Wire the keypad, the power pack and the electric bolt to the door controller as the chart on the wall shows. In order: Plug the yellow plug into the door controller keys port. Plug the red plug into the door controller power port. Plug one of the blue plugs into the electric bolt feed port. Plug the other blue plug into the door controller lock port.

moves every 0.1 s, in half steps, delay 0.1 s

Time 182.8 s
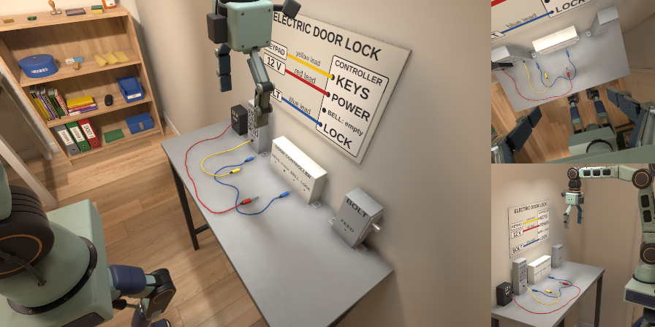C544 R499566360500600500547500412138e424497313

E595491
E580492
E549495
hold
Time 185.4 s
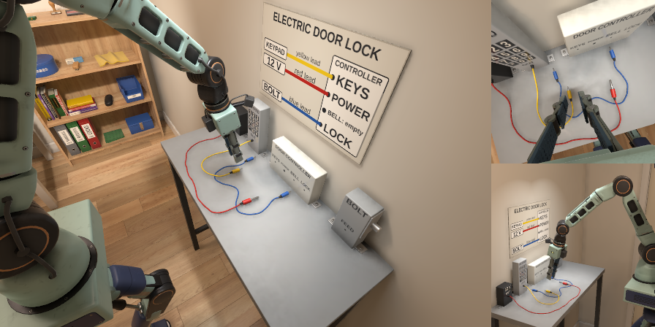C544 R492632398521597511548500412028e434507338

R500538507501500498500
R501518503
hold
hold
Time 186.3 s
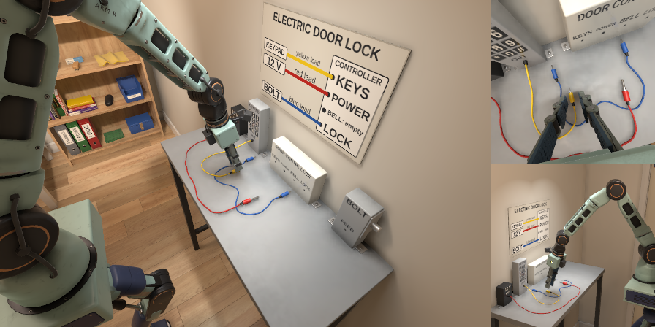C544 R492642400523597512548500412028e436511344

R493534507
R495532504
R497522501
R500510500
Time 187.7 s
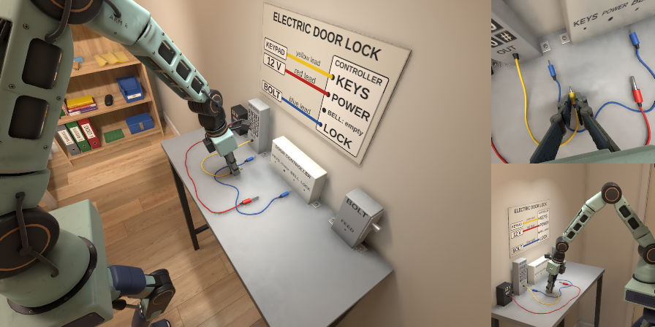C544 R491650401523597512547500412011e438515349

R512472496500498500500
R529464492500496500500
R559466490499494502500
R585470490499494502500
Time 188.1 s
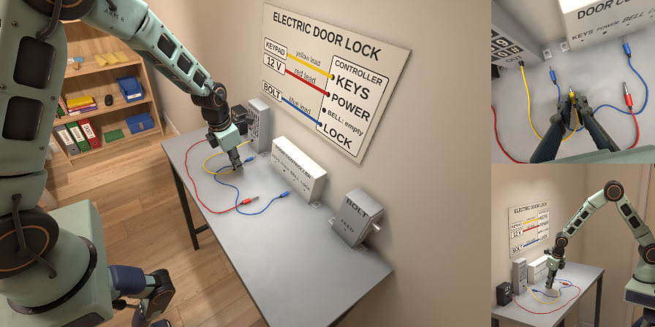C544 R495644399523597512549500413012e438512345

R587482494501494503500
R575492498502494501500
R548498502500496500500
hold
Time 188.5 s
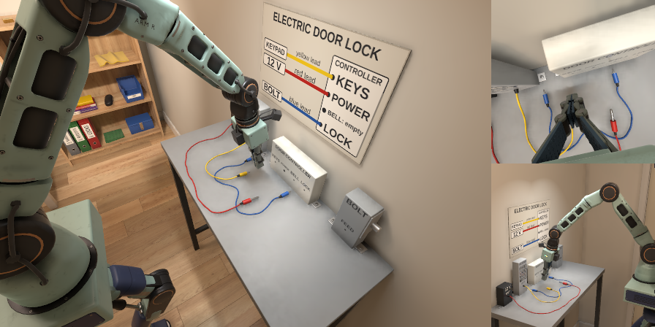C544 R513640398520597513553500415000e449515342

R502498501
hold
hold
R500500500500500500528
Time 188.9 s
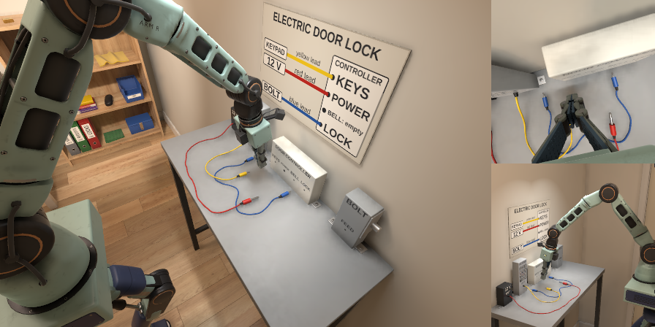C544 R514640398520597513553500415000e450516342

R498496499
R496492500
R484490499500502500500
R469492497500506500500
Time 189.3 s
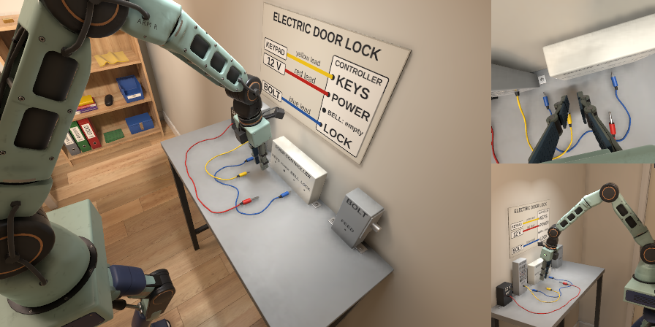C544 R513639398520597513553500415027e449515341

R445500493501508498500
R430506491502510497500
R440514493499508497500
R463518495498506499500
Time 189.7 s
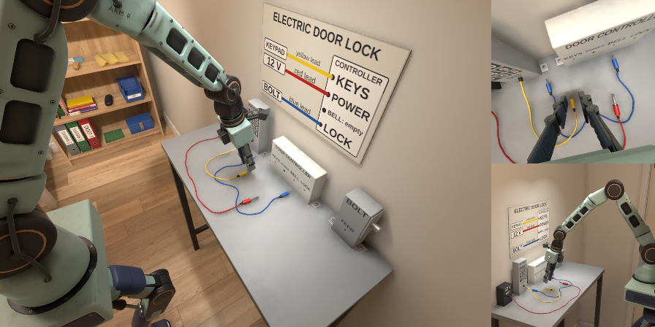C544 R501639397523597513548500412028e442511341

R484516499
R493510500500502500500
R498506499
hold
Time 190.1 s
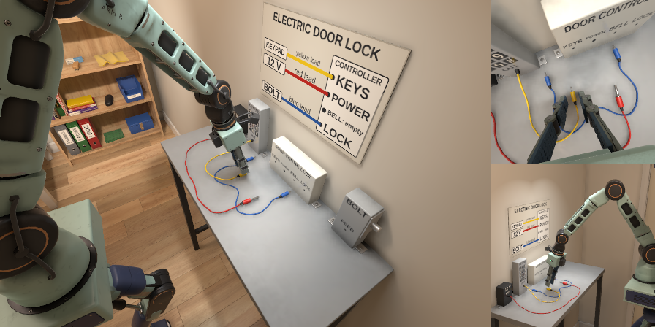C544 R497642397523596512546500411028e439511343

hold
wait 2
R500508500
R500518500
R499528502
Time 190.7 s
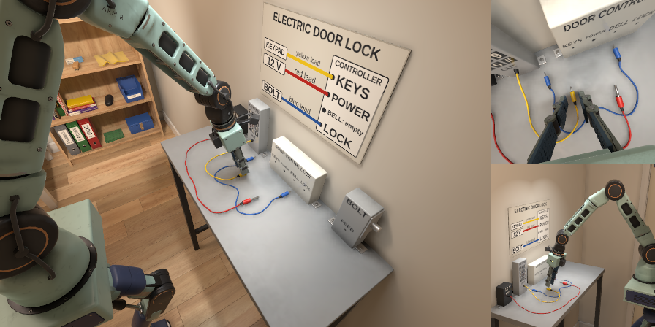C544 R497643397523597512546500411028e439511343

R499532502
R500528500
R500520500
R500508500
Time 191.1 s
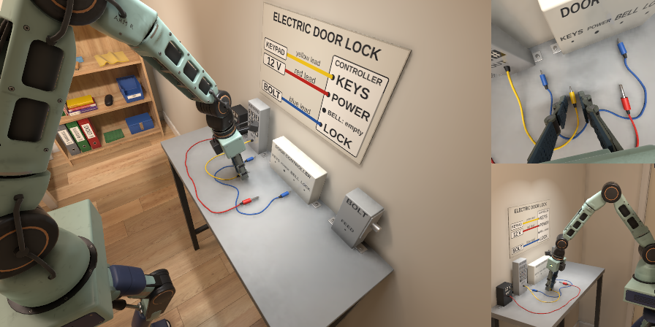C544 R497649397523597511546500411028e441514347

R500504500
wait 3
R500504500500500500490
R500506500500500500490
R500506500500500500490
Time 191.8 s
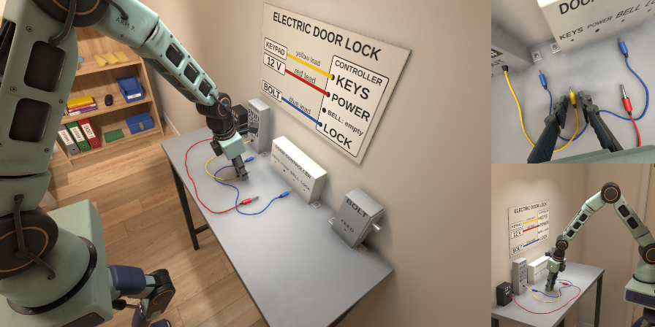C544 R497650397523596512546500411026e441515347

R500504500500500500491
R500496500500500500492
R501486498500500500488
R506474499500498500500
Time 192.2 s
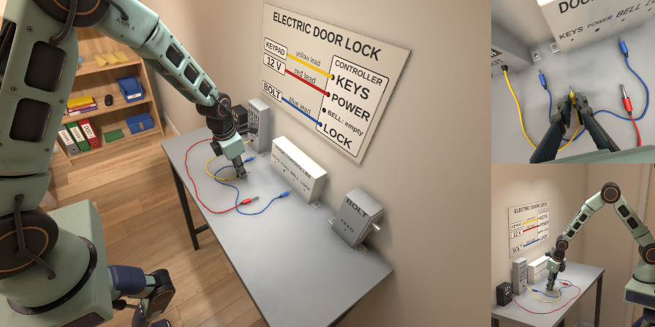C544 R497650397523597512546500411011e441515347

R515466498499496502500
R541464502499494502500
R562468504501490503500
R566480509501490503500
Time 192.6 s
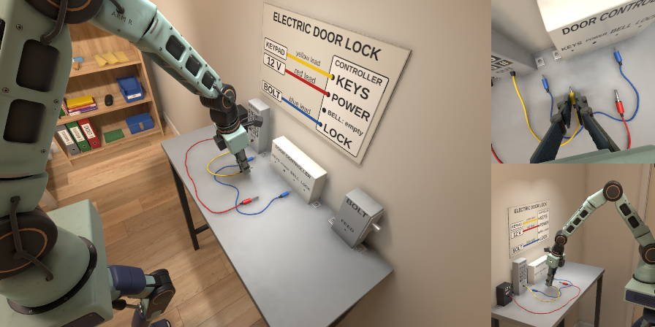C544 R501643396523597512548499412011e442513343

R557492510499492502500
R539498510500496500500
R520500506501498498500
R508498503
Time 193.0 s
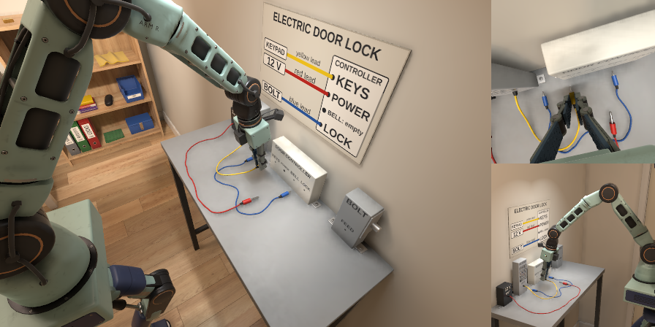C544 R513641398520597512553500415011e450516342

hold
R502500501
hold
hold
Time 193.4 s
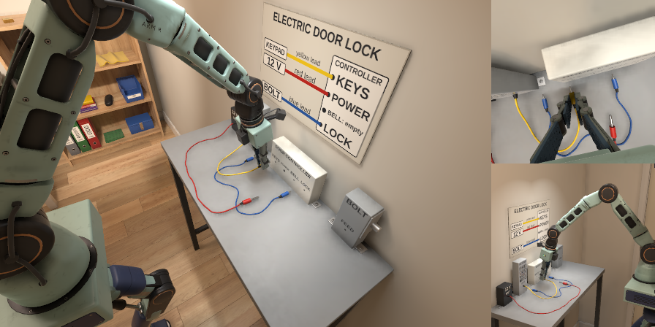C544 R515640399521597513554500416011e451516342

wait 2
R503500499
R506500499
R508500498
R511500498499500502500
R511500498
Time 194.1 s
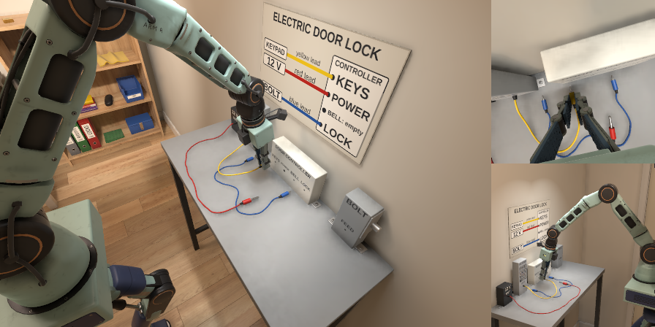C544 R516640398521597513554500416011e451517342

R512500500
R511498502
R510498504
R508500505
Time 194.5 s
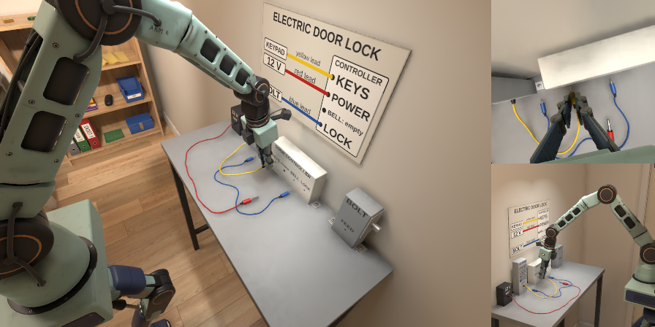C544 R518640398520597513554500416011e453518342

R508500505
R508500505
R510500506
R514500509
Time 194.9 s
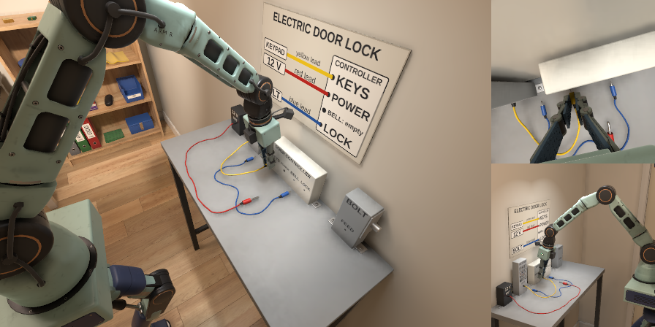C544 R520640399520597512554500416011e454519342

R515500510
R513500509
R517500511
R519500512
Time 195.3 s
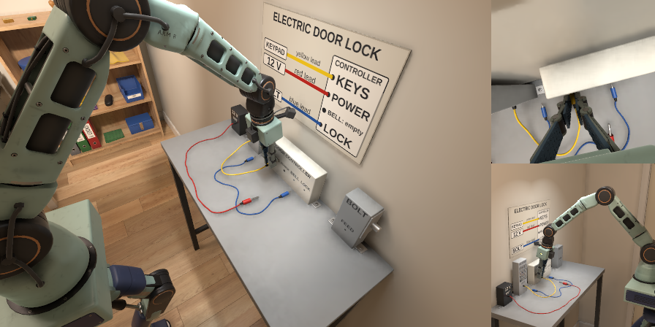C544 R521640400519597512554500416011e455520343

R522500514
R520500513
hold
hold
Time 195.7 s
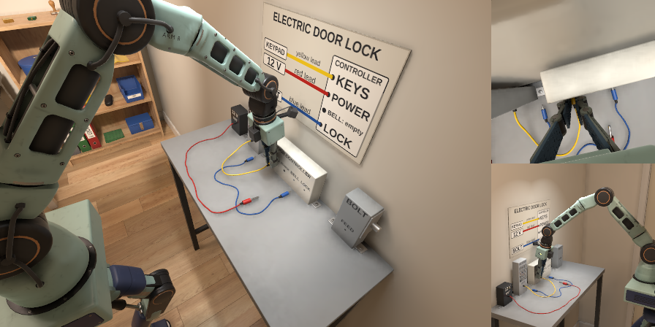C544 R522640400518598511554500416011e456521344

hold
R510500506
R503500502
R500500500
R498500499
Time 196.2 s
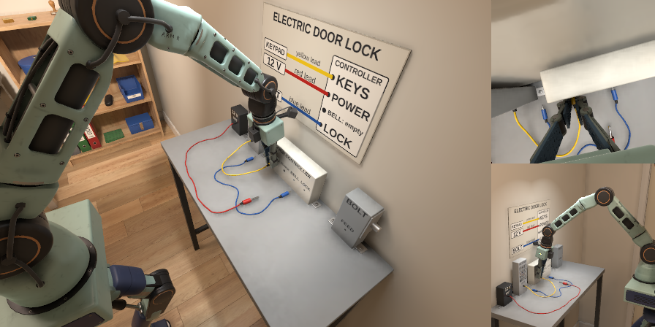C544 R522640400519597512554500416011e456521343

R498500499
hold
hold
R498500499500500500517
hold
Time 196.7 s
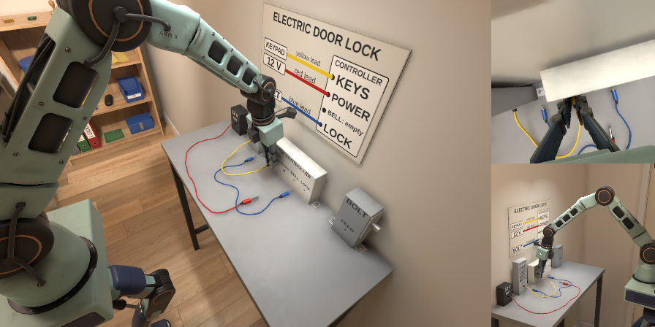C544 R522640400520597513554500416011e455520343

hold
hold
R500500500
hold
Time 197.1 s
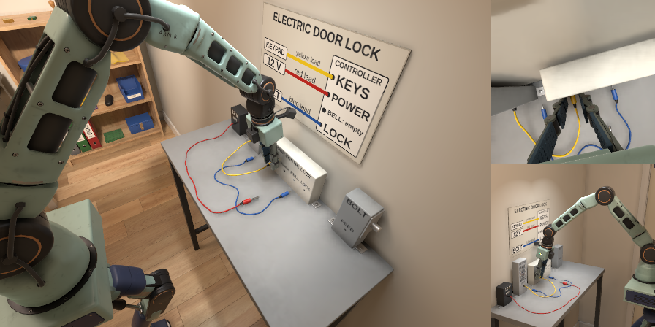C544 R521640400520597513554500416028e455520343

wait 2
R497492498
R491482492
R481472481500502500500
R472466466
R459466445500504500500
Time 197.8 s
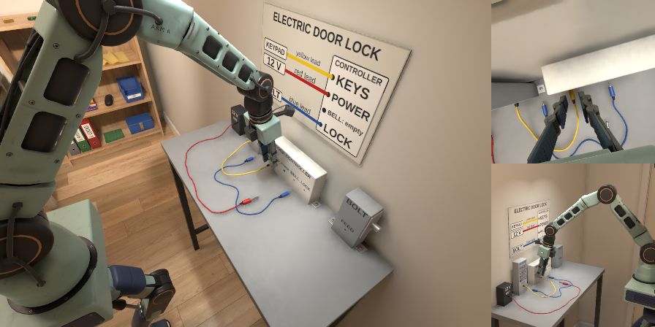C544 R519637398520597513553500415028e452517341

R447472426501504498500
R444488417500506500500
R448504415500506500500
R455524417500506500500
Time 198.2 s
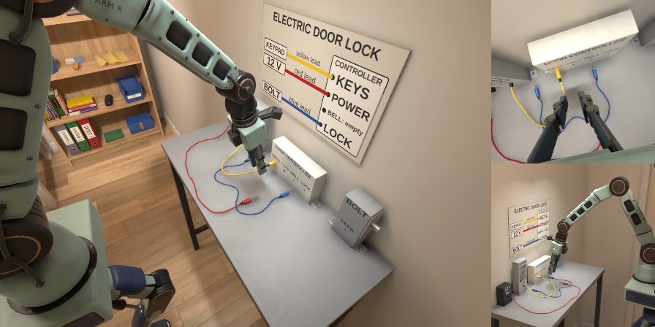C544 R509631384522597513550500414028e442507331

R462536426500506500500
R479540451499506502500
R493536477
R502528494497502501500
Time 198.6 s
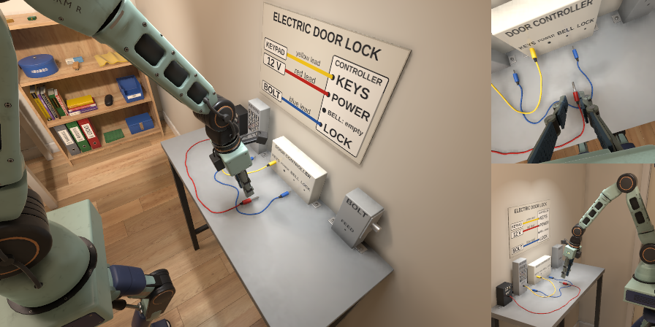C544 R501638368523597513546501411028e438503325

R504518500
R503510502500500500500
hold
hold
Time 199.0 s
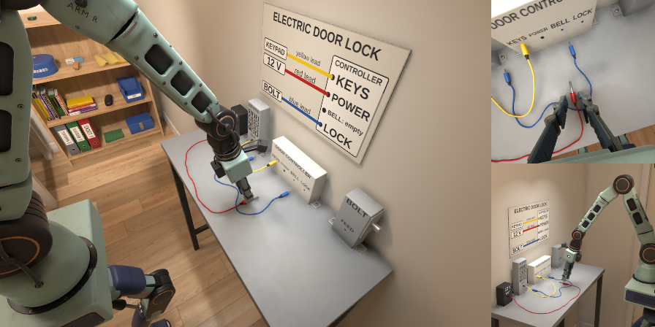C544 R501642368523597512546500411028e441505327

hold
hold
R498508499
R497516501
R497528501500502500500
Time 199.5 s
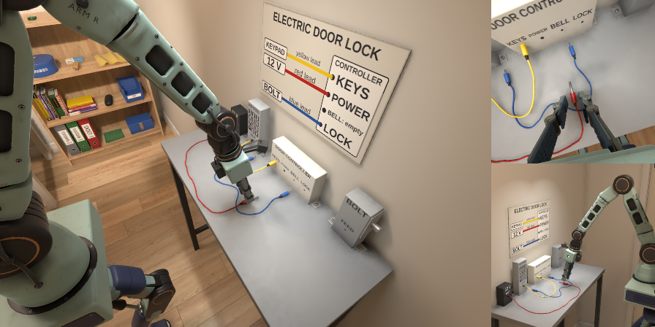C544 R501643368523597512546500411028e441505327

R496534500
R497528498
R498518499
R500510500
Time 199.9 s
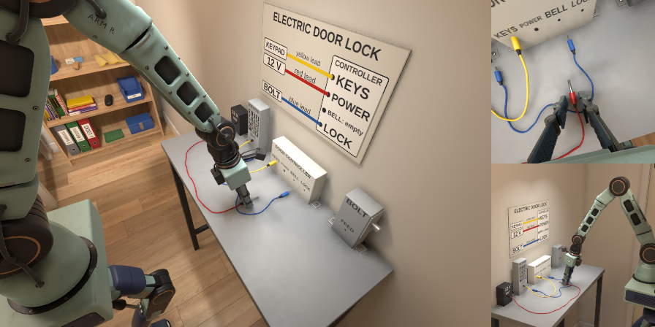C544 R500649368523597512545500411028e444508331

hold
hold
hold
hold
R500504500500500500490
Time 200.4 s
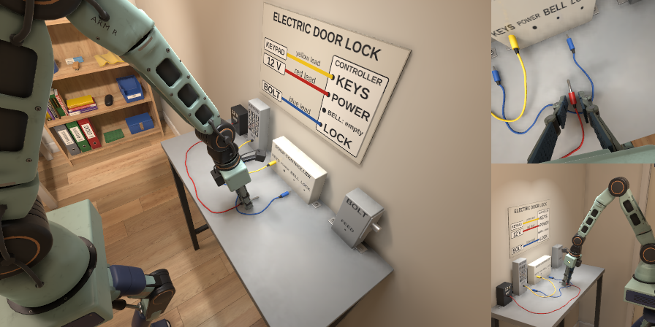C544 R500650368523597512545500411028e445508332

R500504500500500500490
R500504500500500500490
R499502502500500500481
R499494502
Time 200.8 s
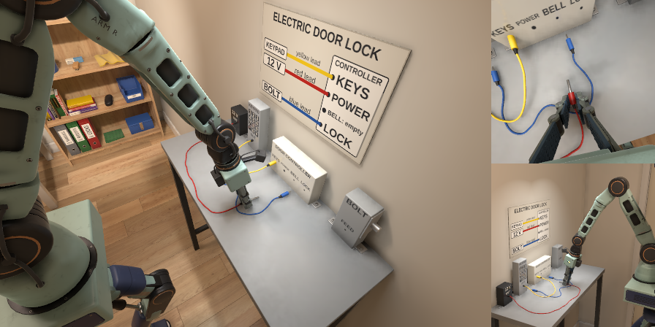C544 R501650367523597511545500411016e444508332

R501484503
R508472510502498501500
R520466525500496500500
R543466548499492502500
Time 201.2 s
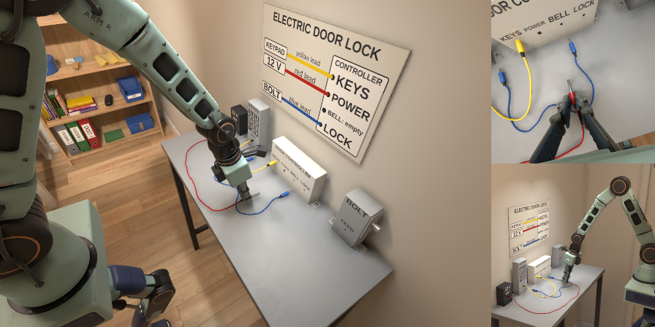C544 R502646369523597512546500411013e443507330

R560472566499490502500
R564484567500490500500
R553492558500492500500
R537496538
